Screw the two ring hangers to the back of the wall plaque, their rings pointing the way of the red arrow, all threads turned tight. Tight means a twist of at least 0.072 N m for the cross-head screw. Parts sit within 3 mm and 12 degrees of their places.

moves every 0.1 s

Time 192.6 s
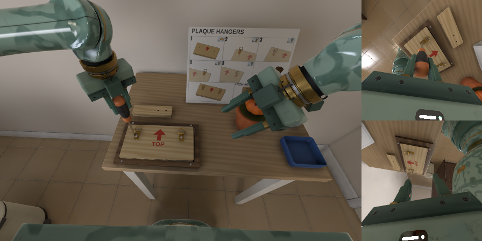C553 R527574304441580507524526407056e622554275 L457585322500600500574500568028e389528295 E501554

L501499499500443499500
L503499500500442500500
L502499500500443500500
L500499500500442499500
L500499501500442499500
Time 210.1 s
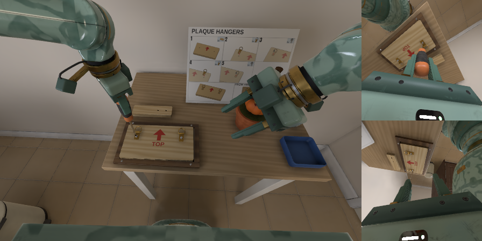C553 R527574304441580507524526407056e622554275 L458585323500600500430500571028e394511293 E501554

L500499501500444499500
L499499501500452499500
L500499500500462500500
L500504500500478500500
L500507500
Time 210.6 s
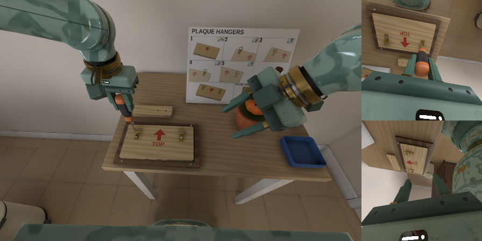C553 R527574304441580507524526407056e623554275 L458586324500600500401500511028e398505293 E501554

L500506499
L500503499
hold
hold
L500503499500514500500
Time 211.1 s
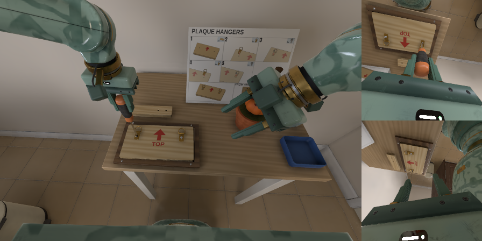C553 R527574304441580507524526407056e623554275 L458586324500600500401500514028e398505293 E501554

L500503498500529500500
L500503498500542500500
L499503498500551500500
L499503498500555500500
L499503498500555500500
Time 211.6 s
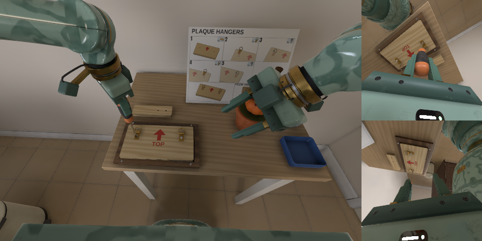C553 R527574304441580507524526407056e623554275 L458586323500600500444500583028e394512294 E501554

L500503498500555501500
L500503498500556501500
L499503500499556500500
L499503500499555500500
L497503499500555499500e495517500
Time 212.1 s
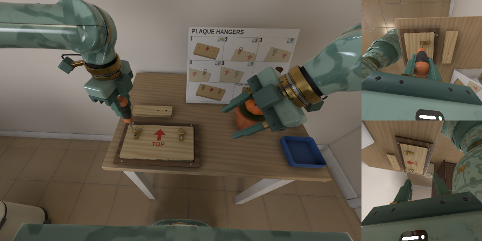C553 R527574304441580507524526407056e623554275 L458586322499600500540501591028e392521295 E501554

L498503499500555499500
L499503499500555500500
L499503499500555500500
L499503500499555500500
L498503500499554499500
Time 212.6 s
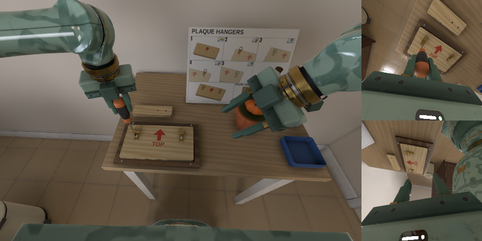C553 R527574304441580507524526407056e623554275 L457586323499600500599501515028e390528296 E501554

L498503500499547499500
L499503500499537499500
L501503500499522500500
hold
hold
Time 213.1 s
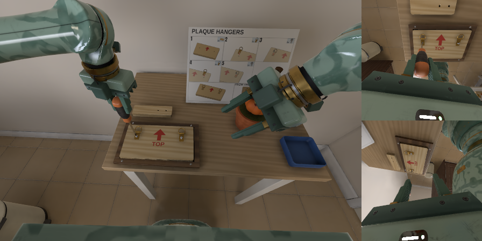C553 R527574304441580507524526407056e623554275 L457586323499600500596501472028e390533296 E501554

hold
L500503498500506499500
L500503498500511499500
L500503500499513499500
L499503499499514499500
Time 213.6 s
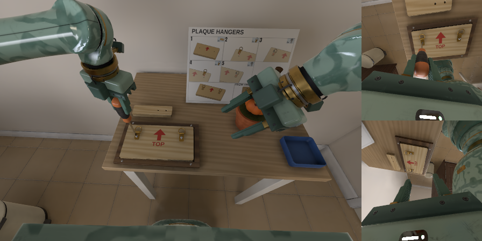C553 R527574304441580507524526407056e623554275 L457586323499600501591501458028e389534296 E501554

L499503500499514499500
L501503500499514500500
L501503500499514500500
R500500500 L501503500499514500500
L500503500499514499500
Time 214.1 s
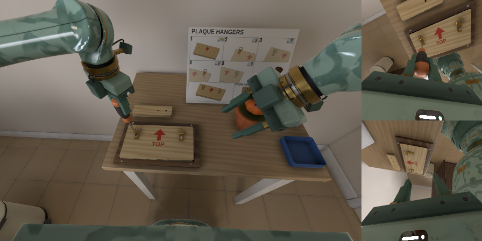C553 R527574304441580507524526407056e623554275 L457586323499600500578501438028e390536296 E501554

L500503499500514499500
L499503499500514499500
L501503500499513500500
L501503500499513500500
L499503499500514499500
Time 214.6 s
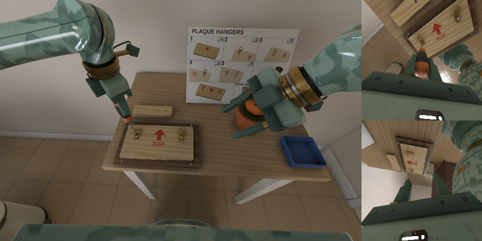C553 R527574304441580507524526407056e622554275 L457587323499600500561501421028e390538297 E501554

L499503499500514499500
L500501501500514500500
L500501501500513500500
L501501500501513500500
L501501500501514500500
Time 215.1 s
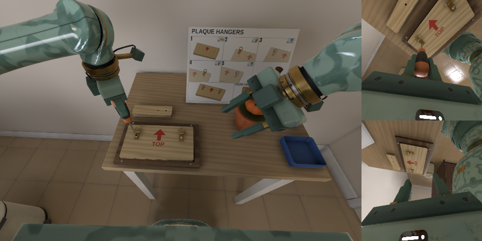C553 R527574304441580507524526407056e623554275 L457587323499600500540500408028e390540297 E501554

L501501501500514500500
L500501501500513499500
L500501500501513499500
L500501500501513499500
L500501501500513499500
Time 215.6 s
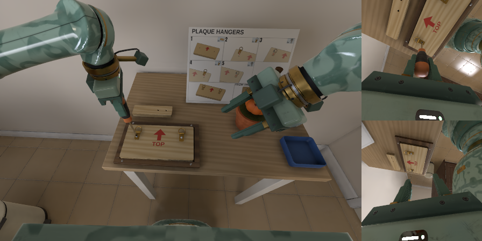C553 R527574304441580507524526407056e623554275 L457587324499600500518500402028e390542297 E501554

hold
L500501499501503499500
hold
hold
L502501500500497500500
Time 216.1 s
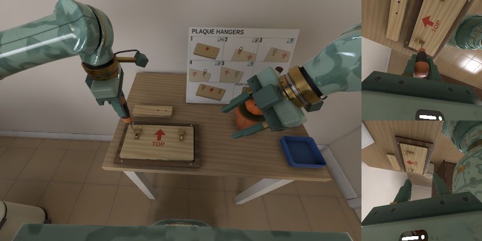C553 R527574304441580507524526407056e623554275 L457587323500600500514500401028e390543297 E501554

L502501500500493500500
L500497500500495499500
L498493500500496498500
L498494499500487499500
L500497499500474500500
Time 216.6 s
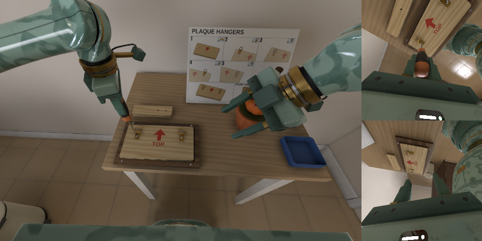C553 R527574304441580507524526407056e623554275 L457585323500600500532500405028e390540296 E501554

L500499499500462500500
L500499499500454500500
L500499499500450500500
L500499497501450499500
L500499497501450499500
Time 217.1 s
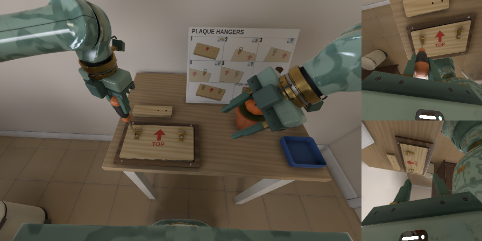C553 R527574304441580507524526407056e623554275 L457585322500600500593500464028e389533295 E501554

L500499497500451499500
L501499498500457500500
L501500499500467500500
L501503500500481500500
L500507500
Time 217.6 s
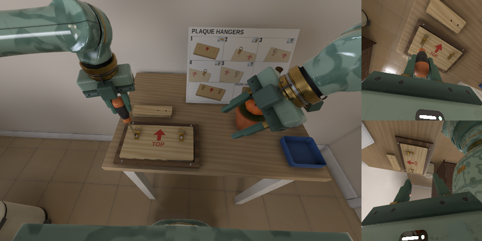C553 R527574304441580507524526407056e623554275 L457586322500600500598500522028e389529295 E501554

L500506499
hold
hold
hold
L500503500499506500500
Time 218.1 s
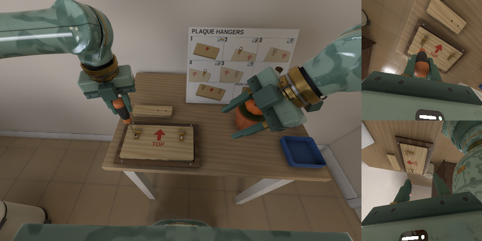C553 R527574304441580507524526407056e623554275 L457586322500600501598500521028e389529295 E501554

L500503501499511500500
L500503501499513500500
L500503499500514500500
L498503500500514499500
L498503500500514499500
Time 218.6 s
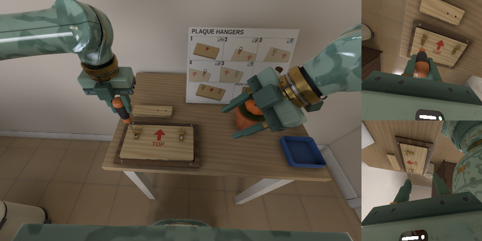C553 R527574304441580507524526407056e623554275 L457586323500600500600500496028e389531295 E501554

L499503500500513500500
L499503500500514500500
L500503500500514500500
L500503500500514500500
L500503500500513500500
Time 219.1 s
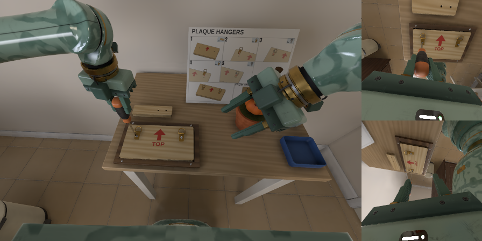C553 R527574304441580507524526407056e623554275 L457587323500600500597500474028e389533296 E501554

L500503500500513500500
L500503500500514500500
L500503500500514500500
L500503500500513500500
L499503500500514499500
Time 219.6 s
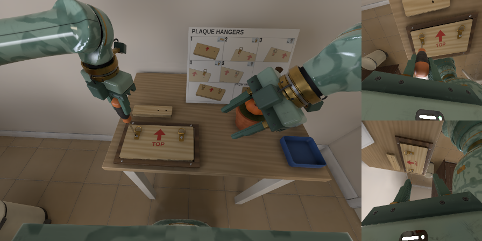C553 R527574304441580507524526407056e623554275 L457587323499600500588501452028e390534296 E501554

L499503500500514499500
L501503500500513500500
L501503500500513500500e499503500
L499501501500514500500
L498501501500514500500
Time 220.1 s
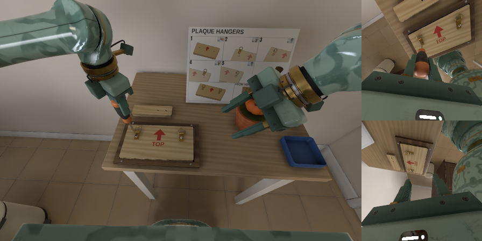C553 R527574304441580507524526407056e623554275 L457587323501600499574499433028e389536296 E501554

L500501499501513501500
L500501499501513501500
L500501501500513501500
L499501500500508500500
hold
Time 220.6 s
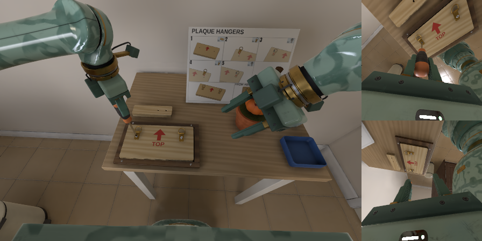C553 R527574304441580507524526407056e623554275 L457587323500600500560500420028e389537296 E501554

L499501500500501500500
hold
hold
L499501499501497500500
L499500498501493500500
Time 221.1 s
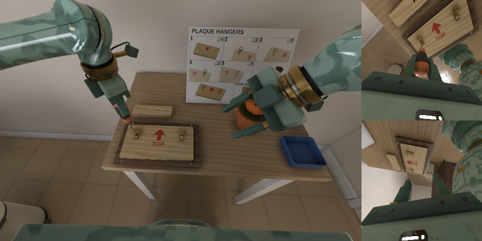C553 R527574304441580507524526407056e623554275 L456587323501600500563500422028e389538296 E501554

L500497499
L501493499500496501500
L500493499500487500500
L500496498500474500500
L501499498500462500500
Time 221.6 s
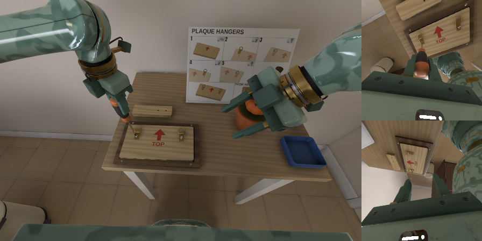C553 R527574304441580507524526407056e623554275 L457585322500600500583500444028e389534296 E501554

L500499499500454499500
L500499499500450499500
L500499498500449499500
L502499499500450500500
L502499499500451500500
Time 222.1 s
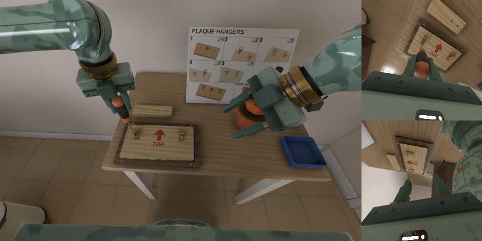C553 R527574304441580507524526407056e623554275 L457585322500600500595500532028e390527295 E501554

L501499499500457499500
L500500499500467499500
L500504500500482500500
L500507500500493500500
L500505500
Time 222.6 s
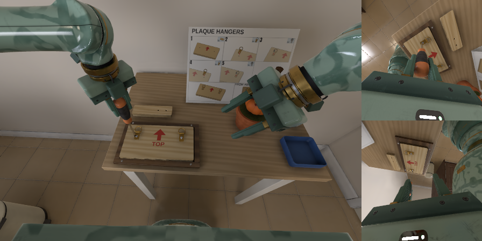C553 R527574304441580507524526407056e622554275 L457586322500600500574500568028e390524295 E501554

hold
hold
hold
L500503499500506500500
L500503499500511500500
L499503499500514500500
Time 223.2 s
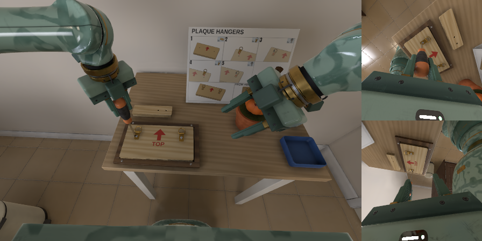C553 R527574304441580507524526407056e623554275 L457586322500600500578500562028e390525295 E501554

L499503499500514500500
L499503499500514500500
L499503501499514500500
L499503501499513500500
L499503500500513500500
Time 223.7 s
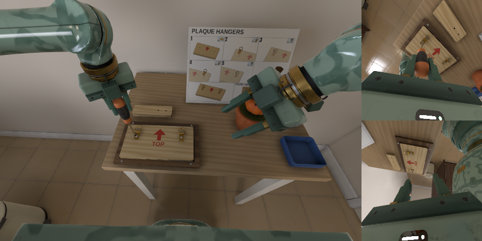C553 R527574304441580507524526407056e623554275 L457586322500600500591500542028e390527295 E501554

L499503499501514500500
L499503500500514500500e500501500
L501503500500514501500
L501503500500514501500
L499503500500514500500
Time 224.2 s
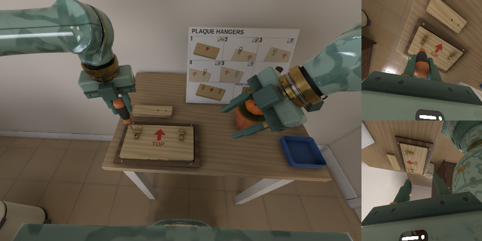C553 R527574304441580507524526407056e622554275 L457586322499600500598501519028e390527295 E501554

L498503500500514499500
L499503500500514500500
L499503500500514500500
L499503500500514500500
L499503500500514500500
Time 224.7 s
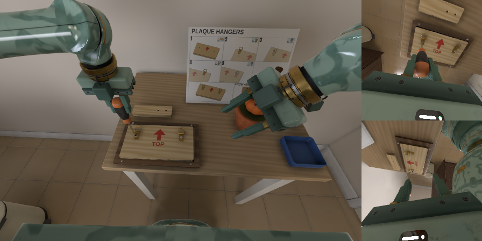C553 R527574304441580507524526407056e622554275 L457586322500600500600500495028e389530295 E501554

L499503500500514500500
L501503500500514501500
L501503500500513501500
L499503501500513500500
L498503501500514499500
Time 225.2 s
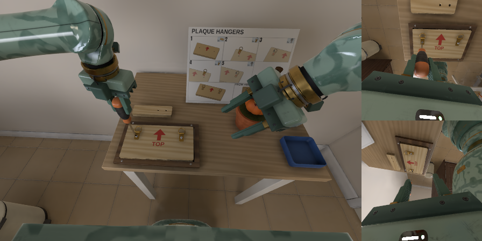C553 R527574304441580507524526407056e622554275 L457586322500600500596500471028e389531296 E501554

L499503499501513500500
L499503499501509500500
hold
hold
L500503500
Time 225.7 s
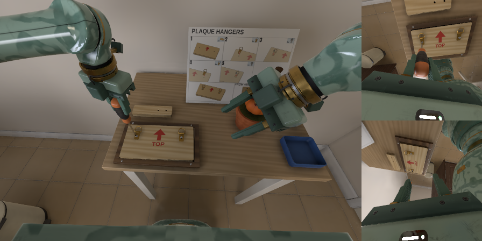C553 R527574304441580507524526407056e623554275 L456586322500600500592500460028e389532295 E501554

L500503500500501500500
L500503500500506500500
L500503500500511500500
L500503500500513500500
L500503500500514500500
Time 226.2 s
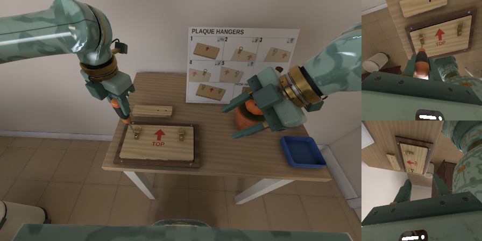C553 R527574304441580507524526407056e623554275 L457586322500600500585500447028e389533296 E501554

L500503501500514500500
L500503501500514500500
L500501499500513501500
L500501500500514501500
L500501499500513501500
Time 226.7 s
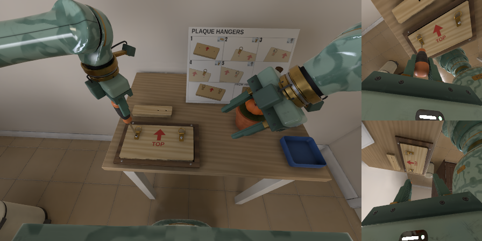C553 R527574304441580507524526407056e623554275 L457587323500600500570500428028e389536296 E501554

L499501500500513500500
L499501500500514500500
L499501501499514500500
L501501499500514501500
L501501500500513501500
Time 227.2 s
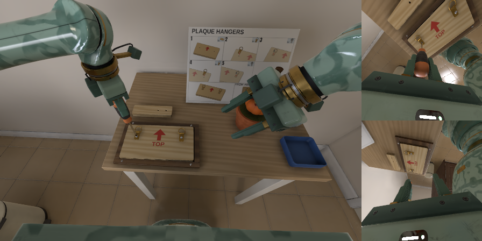C553 R527574304441580507524526407056e623554275 L457587323499600500549501413028e390538296 E501554

L499501500500513500500
L500501499500513500500
L500501499500514500500
L500501499500514500500
L500501501499514500500
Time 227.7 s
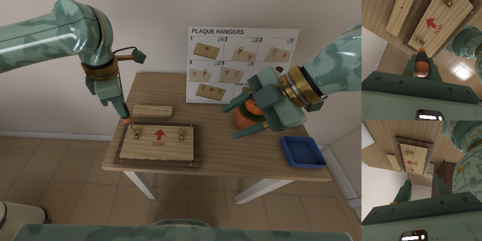C553 R527574304441580507524526407056e623554275 L457587323500600501529501404028e390539296 E501554

L500501501499514500500
L501501499500513500500
L501501499500513500500
L501501499500513500500
L500501500499512499500
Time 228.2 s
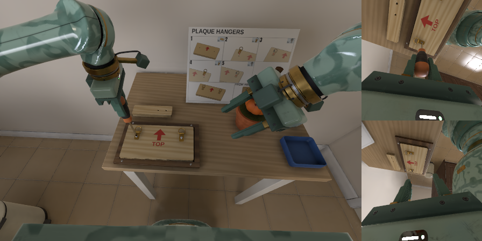C553 R527574304441580507524526407056e623554275 L457587323499600501506501400028e390541297 E501554

L500501500499509499500
hold
hold
L500501499500496499500
L500501498500493499500
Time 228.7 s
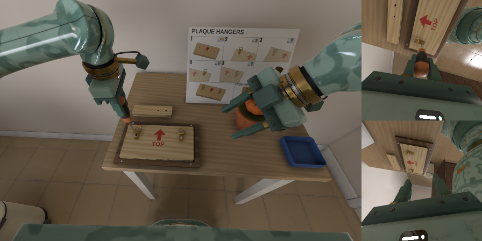C553 R527574304441580507524526407056e623554275 L457587323500600500504500400028e390542297 E501554

L499497498500495499500
L501493498500496500500
L500493498500487500500
L500497499500474500500
L498499499500462499500
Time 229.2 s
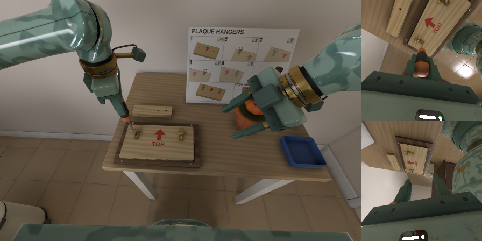C553 R527574304441580507524526407056e623554275 L457585323500600500541500409028e389537296 E501554

L499499499500454499500
L499499499500450499500
L501499499500450500500
L501499499500450500500
L501499499500451500500
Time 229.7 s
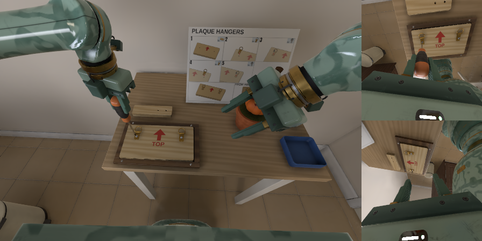C553 R527574304441580507524526407056e623554275 L457585322500600500595500470028e389531295 E501554

L499499497501458499500
L501500497501467500500
L501503499500481500500
L500507500
hold
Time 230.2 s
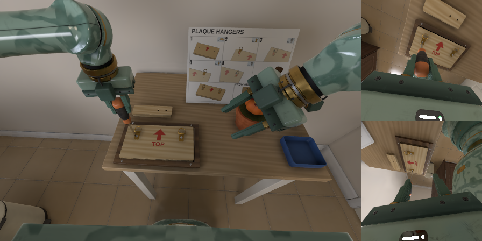C553 R527574304441580507524526407056e622554275 L457586322500600500600500510028e389528295 E501554

L500503499500500500500
hold
hold
L499503501499506500500
L499503499500511500500
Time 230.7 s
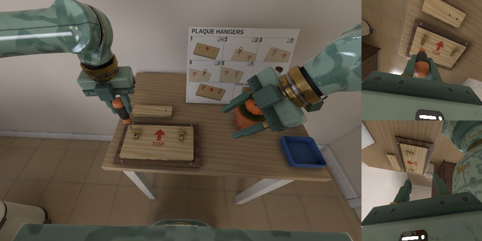C553 R527574304441580507524526407056e622554275 L457586322500600500600500505028e389528295 E501554

L499503500500513500500
L499503500500514500500
L499503500500514500500
L499503500500514500500
L499503500500514500500
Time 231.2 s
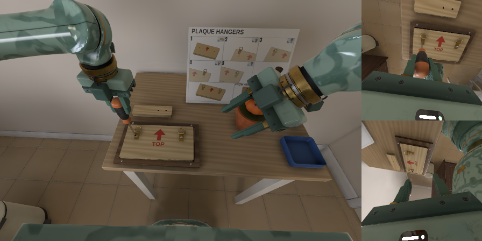C553 R527574304441580507524526407056e623554275 L456586322500600500598500481028e389531295 E501554

L499503500500513500500
L499503500500514500500
L499503500500514500500
L499503500500514500500
L499503500500513500500
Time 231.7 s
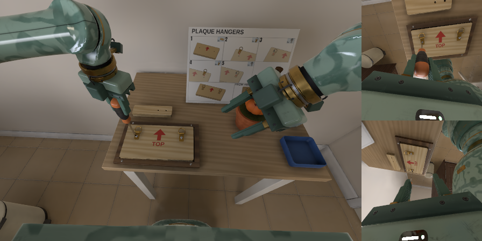C553 R527574304441580507524526407056e623554275 L456586322500600500591500458028e389533295 E501554

L499503500500513500500
L501503500500514501500
L501503500500514501500
L500503500500514500500
L498503500500514499500
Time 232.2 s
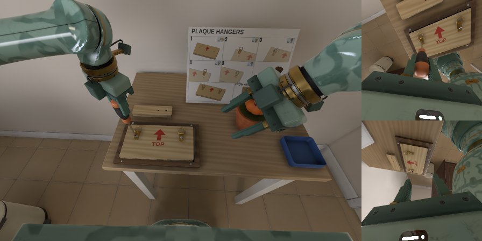C553 R527574304441580507524526407056e622554275 L456586322500600500578501438028e389534296 E501554

L500503500500514500500
L500503502499513500500
L500503502499513500500
L500503500500514500500
L500503499501514500500
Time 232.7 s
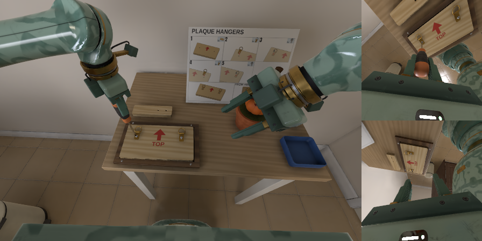C553 R527574304441580507524526407056e623554275 L456586323500600500562500421028e389536296 E501554

L500503500500514500500
L500503500500513500500
L501503500500509500500
hold
hold
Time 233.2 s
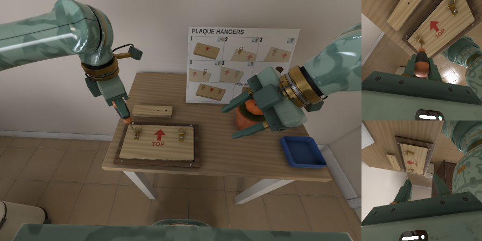C553 R527574304441580507524526407056e623554275 L457587323500600500550500413028e389538296 E501554

hold
L499498499
L499495499500498500500
L500495499500485500500
L500497498500470499500
L500498498500457499500
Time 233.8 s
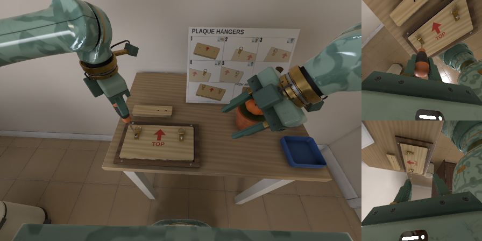C553 R527574304441580507524526407056e623554275 L457585323500600500567500426028e389535296 E501554

L501499498500447499500
L503499499500444500500e503479500
L503499499500443500500
L501499500500442499500
L501499500500443499500
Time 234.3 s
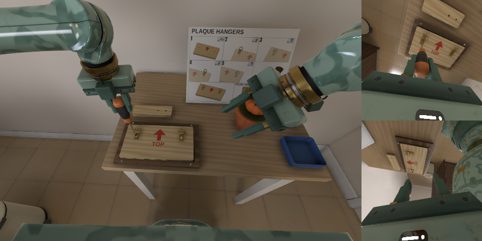C553 R527574304441580507524526407056e622554275 L457586322500600500598500520028e390526295 E501554

L502499501500443500500
L503499501500443500500
L501499501500442499500
L500499501500443499500
L501499501500443500500
